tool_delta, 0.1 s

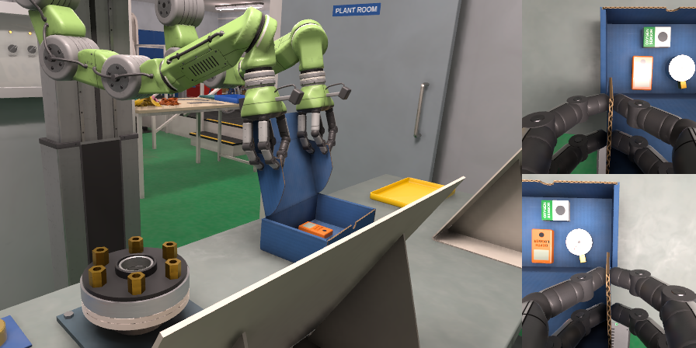R 27 200 794, 17 98 -13, -56 -1 -83, 0, tips 19 -7 145, 18 7 145, -18 7 145, -18 -7 145. L 149 201 960, 17 98 -12, -62 1 -79, 0, tips 18 8 144, 18 -6 144, -18 -7 144, -18 7 144. Base. Camera 1269, 1 27 96, 100 -5 0

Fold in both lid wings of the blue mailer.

R501500501500500500500t500507497i500487494m500488494r500513494 L501499501500501496500t500494498i500512494m500512494r500486493 B500500500
